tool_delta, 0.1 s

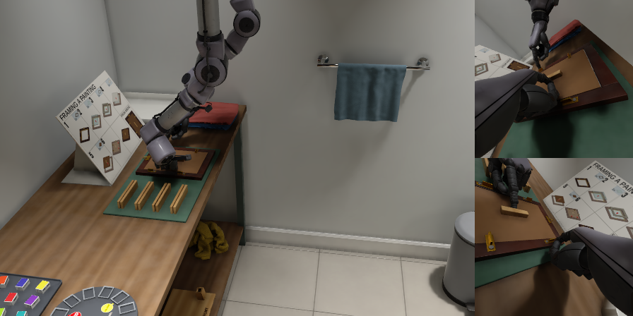R -269 971 1794, -10 99 -5, -88 -11 -46, 0, tips 33 78 94, 26 107 123, 5 40 64, -11 37 59, -27 37 54. L -273 981 1561, -2 99 17, 13 17 -98, 0, tips 33 -78 95, 27 -112 121, 5 -40 64, -11 -38 59, -27 -36 55. Base. Camera 996, -2 51 86, 100 4 0

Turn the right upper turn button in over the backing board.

R510510503501502484500t501500501i501503499m500501501r500500501l500500500 L502505509493499500500t500500500i498519506m500500501r500500500l500501500 B500500500
